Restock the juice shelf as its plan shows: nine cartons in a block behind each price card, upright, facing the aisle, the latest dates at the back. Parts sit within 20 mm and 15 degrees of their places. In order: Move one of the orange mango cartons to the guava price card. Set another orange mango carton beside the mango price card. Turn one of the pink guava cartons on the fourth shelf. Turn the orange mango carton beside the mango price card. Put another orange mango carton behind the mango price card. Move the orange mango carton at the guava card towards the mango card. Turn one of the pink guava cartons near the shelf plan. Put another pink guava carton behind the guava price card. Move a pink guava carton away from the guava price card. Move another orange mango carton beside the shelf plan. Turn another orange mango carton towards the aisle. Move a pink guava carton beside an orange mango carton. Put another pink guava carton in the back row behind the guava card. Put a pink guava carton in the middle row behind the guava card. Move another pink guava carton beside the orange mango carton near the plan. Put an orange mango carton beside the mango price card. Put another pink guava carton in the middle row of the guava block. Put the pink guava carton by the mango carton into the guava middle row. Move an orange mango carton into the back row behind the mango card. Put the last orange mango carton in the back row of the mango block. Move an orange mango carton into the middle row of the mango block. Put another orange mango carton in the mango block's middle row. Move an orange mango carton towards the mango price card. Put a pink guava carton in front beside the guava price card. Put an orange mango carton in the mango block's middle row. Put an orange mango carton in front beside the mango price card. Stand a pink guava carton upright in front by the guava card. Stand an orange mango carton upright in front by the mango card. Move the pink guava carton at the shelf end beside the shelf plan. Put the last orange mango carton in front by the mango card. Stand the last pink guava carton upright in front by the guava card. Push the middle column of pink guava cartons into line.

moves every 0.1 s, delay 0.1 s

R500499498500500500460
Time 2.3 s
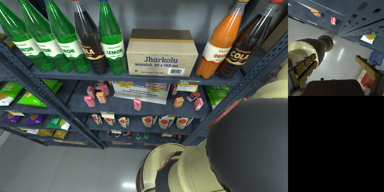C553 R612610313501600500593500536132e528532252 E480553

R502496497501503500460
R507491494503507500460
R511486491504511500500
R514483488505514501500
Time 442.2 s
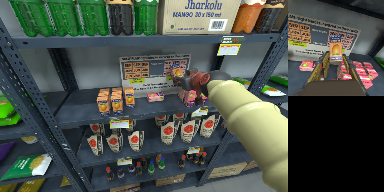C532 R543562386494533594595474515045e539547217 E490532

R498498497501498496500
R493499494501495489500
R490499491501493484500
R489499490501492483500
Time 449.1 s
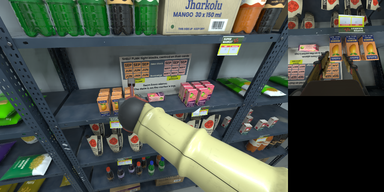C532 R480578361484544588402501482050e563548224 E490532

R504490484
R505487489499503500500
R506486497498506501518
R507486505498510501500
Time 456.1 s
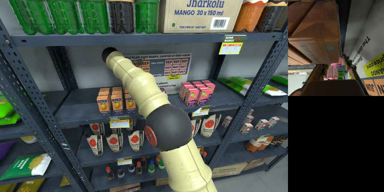C532 R505586393566574512482500598045e512554295 E490532

R507498492507501502500
R512496487512501503500
R515494482516502504500
R516495480517503506500
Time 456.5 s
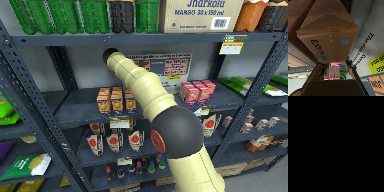C532 R507586390565574519484489598045e517550287 E490532

R516497480517503507500
R516496482516504509500
R516493484515504511500
R515488486514504512500
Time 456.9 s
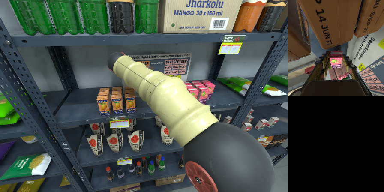C532 R514585382558573536491462592045e528544269 E490532

R515483488512505513500
R515478491511505515500
R514474493510505515500
R514472493510506515500
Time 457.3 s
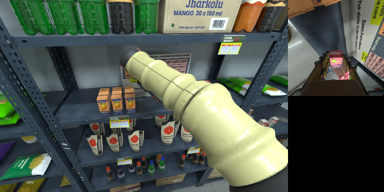C532 R520579378545576547506445583045e538542254 E490532

R514471494510506516500
R515471495509505516500
R517470496509505515500
R518470497509506515500
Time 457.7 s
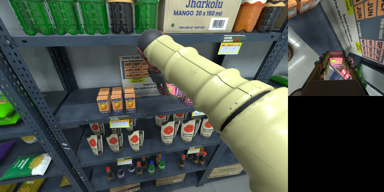C532 R525567376530578554528438574045e542541245 E490532

R519471498509506516500
R522472499509506516500
R526473499509507515500
R530475500508508515500
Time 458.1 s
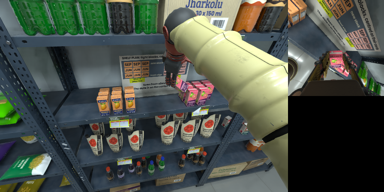C532 R533556375516576563549439562045e544541237 E490532

R534479501508508515500
R539485502508508515500
R543491502507508516500
R548495502506509516500
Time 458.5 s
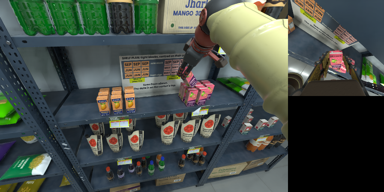C532 R547547376506571570569447548045e541541233 E490532

R552498503505510515500
R553499504504510514500
R554497506502510514500
R550499506501509513500
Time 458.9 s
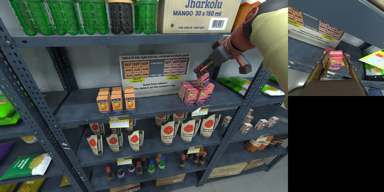C532 R569546378498566575586463535045e537541236 E490532

R543504505501507512500
R534511502501506510500
R526518499501505509500
R518528497502504510500
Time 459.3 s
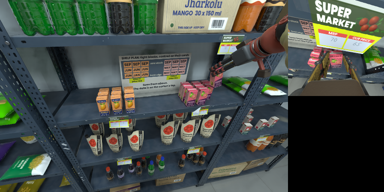C532 R588549380493565576595480525045e540540245 E490532

R512536497503504510500
R507537497503503509500
R503531498502502506500
R500521498501502503500
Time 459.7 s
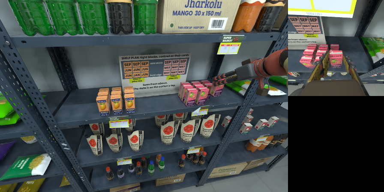C532 R594564380488560579598494519045e539542245 E490532

R499508498500501501500
hold
hold
hold
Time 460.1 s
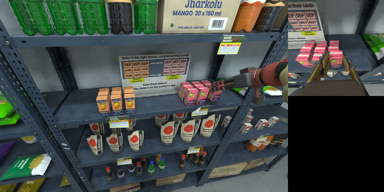C532 R594570380488559580598497518045e539543244 E490532

hold
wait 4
R498498499500500501500
hold
hold
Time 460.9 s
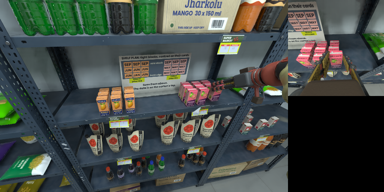C532 R594570380487559579598498518045e539543244 E490532

hold
R497507500
R495515502501500500500
R494515504
R494510504500500500510
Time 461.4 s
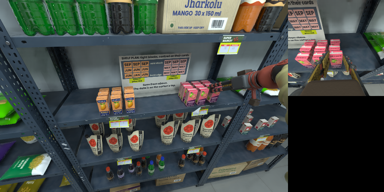C532 R593574381487559580598497518045e538544244 E490532

R496505502500500500505
hold
hold
hold
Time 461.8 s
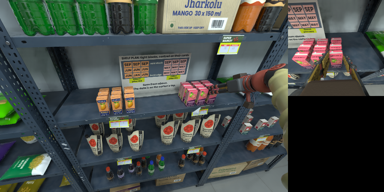C532 R591577383487559580598498518049e538544243 E490532

hold
hold
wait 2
R500495494
R500491489
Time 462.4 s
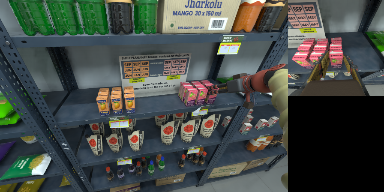C532 R591577383487559580598498518050e538544243 E490532

R500487484500501501500e494496493
R501486484500501502500
R500487488499502505500
R498491494498503509500
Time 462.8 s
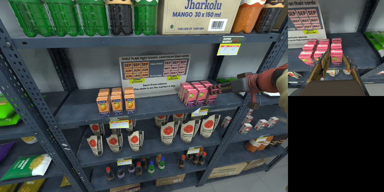C532 R591573377487558580599499517050e536544241 E490532

R496490499497504513500
R493490500497505516500
R491489500497506517500
R490490499497507517500
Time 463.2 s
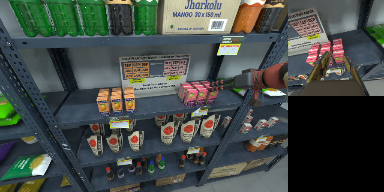C532 R589569376481559579598518510050e537543242 E490532

R489490500497507518500
R489491500497507518500
R489492501497507517500
R489492501497507517500
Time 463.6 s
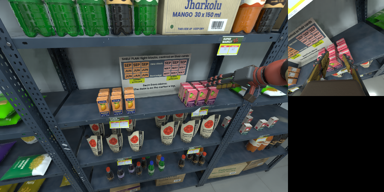C532 R585566377474557578590543498050e537542242 E490532

R488493501496507518500
R488494502496507518500
R489494502497506517500
R489494502497506517500
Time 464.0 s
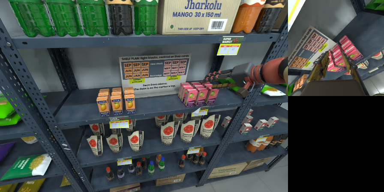C532 R580563378469553578575565485050e537541243 E490532

R489495502496507517500
R488496502496507517500
R488497502496507518500
R489497502496507518500
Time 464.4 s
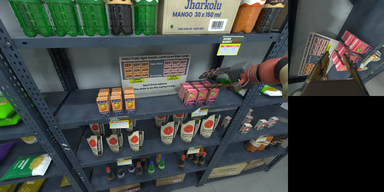C532 R575562379464549579553581474050e537541242 E490532

R489498501496506517500
R489498501496506517500
R489498502495506517500
R489499502495506517500
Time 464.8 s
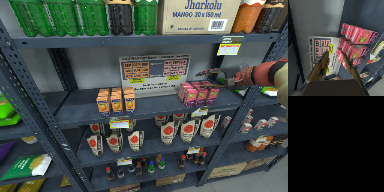C532 R570562381459544580527589465050e537541241 E490532

R489499502495507517500
R489498501495507517500
R489499500495506517500
R490499501495506517500
